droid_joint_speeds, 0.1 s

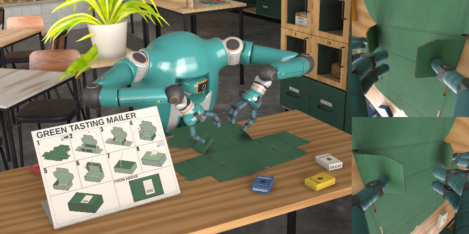R joints 84 73 -55 118 107 -59 -38, 440 -79 854, -6 62 -78, -8 78 62, 66, tips 0 -42 146, 12 41 147, -12 41 146. L joints 78 70 -47 127 92 -60 -14, 424 63 853, 5 -61 -79, -9 79 -61, 65, tips 0 42 146, 12 -41 146, -12 -41 146. Torso joints 374. Base. Camera 2121 -964 1608, -86 38 -34, 42 90 -5

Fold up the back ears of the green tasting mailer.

[-0.48, -0.08, 0.14, -0.14, 0.29, 0.41, -0.59, 0.48, 0.000, 0.003, -0.010, 0.000, 0.000, 0.000, 0.000, 0.000, 0.000, -0.38, 0.02, -0.04, -0.09, 0.12, 0.67, -0.49, 0.49, 0.000, 0.000, 0.000, 0.000, 0.000, 0.000, 0.000, 0.000, 0.000, 0.000, 0.000, 0.000, 0.00]
